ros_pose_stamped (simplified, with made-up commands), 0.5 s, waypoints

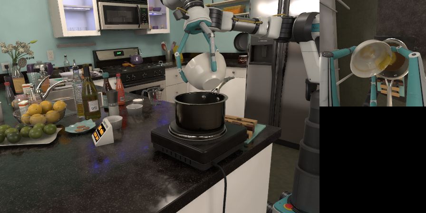R 691 -1 265, 12 39 -91, -26 -87 -41, 107, tips 0 -59 198, 50 31 199, -52 34 199. Base. Camera 1134 529 371, -45 -85 -28, -87 48 -5
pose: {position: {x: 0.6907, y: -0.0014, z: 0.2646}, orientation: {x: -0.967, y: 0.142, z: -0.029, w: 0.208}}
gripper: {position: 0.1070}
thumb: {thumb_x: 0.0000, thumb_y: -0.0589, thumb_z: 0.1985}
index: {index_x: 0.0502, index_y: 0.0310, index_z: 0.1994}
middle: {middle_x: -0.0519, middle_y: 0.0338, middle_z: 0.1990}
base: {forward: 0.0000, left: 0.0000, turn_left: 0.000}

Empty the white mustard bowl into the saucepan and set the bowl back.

pose: {position: {x: 0.6894, y: -0.0054, z: 0.2653}, orientation: {x: -0.969, y: 0.138, z: -0.029, w: 0.204}}
gripper: {position: 0.0922}
thumb: {thumb_x: 0.0000, thumb_y: -0.0222, thumb_z: 0.1939}
index: {index_x: 0.0029, index_y: 0.0024, index_z: 0.1893}
middle: {middle_x: -0.0037, middle_y: 0.0021, middle_z: 0.1890}
base: {forward: 0.0000, left: 0.0002, turn_left: 0.000}
